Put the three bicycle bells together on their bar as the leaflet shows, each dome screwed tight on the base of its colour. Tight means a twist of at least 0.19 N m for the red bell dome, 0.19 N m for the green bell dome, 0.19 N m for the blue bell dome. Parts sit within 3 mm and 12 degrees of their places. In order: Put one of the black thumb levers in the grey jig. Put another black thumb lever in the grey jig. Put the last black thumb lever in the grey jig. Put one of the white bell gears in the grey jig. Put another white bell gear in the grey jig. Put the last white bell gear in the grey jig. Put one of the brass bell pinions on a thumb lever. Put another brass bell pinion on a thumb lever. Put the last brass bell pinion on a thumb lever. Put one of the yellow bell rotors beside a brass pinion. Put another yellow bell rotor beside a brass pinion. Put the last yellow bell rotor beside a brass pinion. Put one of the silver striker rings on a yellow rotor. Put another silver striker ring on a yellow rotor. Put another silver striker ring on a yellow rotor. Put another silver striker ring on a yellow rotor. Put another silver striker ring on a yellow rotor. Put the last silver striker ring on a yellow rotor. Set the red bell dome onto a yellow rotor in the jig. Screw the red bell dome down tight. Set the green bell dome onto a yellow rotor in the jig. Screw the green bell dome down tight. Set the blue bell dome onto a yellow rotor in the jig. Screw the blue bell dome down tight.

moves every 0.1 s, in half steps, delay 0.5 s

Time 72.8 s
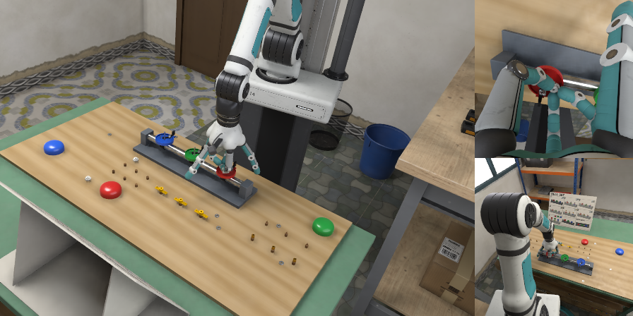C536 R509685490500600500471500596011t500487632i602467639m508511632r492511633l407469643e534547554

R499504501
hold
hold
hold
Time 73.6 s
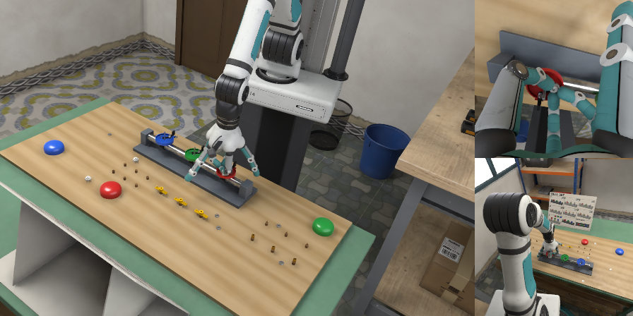C536 R509687490500600500471500596011t500487632i602467639m508511632r492511633l407469643e534548553

Rt500498500m501502500
Rt500497500i502499498m502502500r498502500l496499498
Rt500497500i506498495l489496493
Ri508498493l488496492
R500494503r500501500l489497492
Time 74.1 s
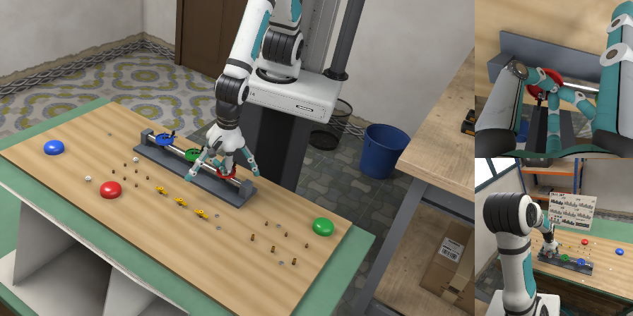C536 R509686490500600500471500596012t500487633i602467639m508511632r492511633l407469643e534548553

R500484503i506498495l491497493
R497472503i504499497l493498494
R493464502i504498497
R480466501i504499497l497499497
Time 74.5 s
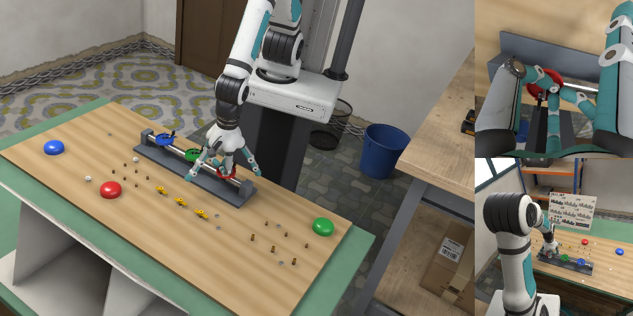C536 R509687490500600500471500596017t500483633i603466637m510513632r490513633l398467638e534548553

R460480499i504499497
R433492496i504499496
R408498491i503499497
R385498490i504499496
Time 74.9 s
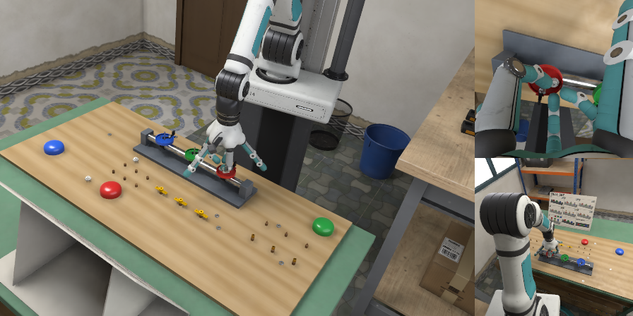C536 R508682490500600500471500596018t500483633i608465634m510513632r490514633l389464631e535546556

R369498489i504499496
R364498489
R362500488i504498496
R362500488i502499498
